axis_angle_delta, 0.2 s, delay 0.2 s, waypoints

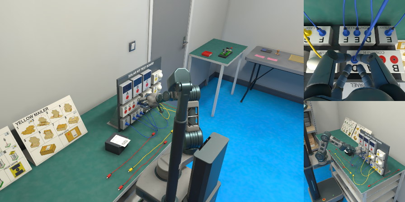R 519 -338 195, 83 2 -55, 37 72 59, 28, tips 0 -24 155, 21 0 160, 0 23 158, -23 0 157. Base. Camera -444 913 1214, 49 -69 -53, -80 -60 4

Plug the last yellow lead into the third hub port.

position: 0.0 0.0 0.0; rotation: 0.37 -0.06 0.93 0.6; gripper: 4.0; thumb: 0.0 -0.5 0.2; index: 0.8 0.0 -0.3; middle: 0.0 0.8 0.0; ring: -0.8 0.0 0.0
base: 0.0 0.0 0.0
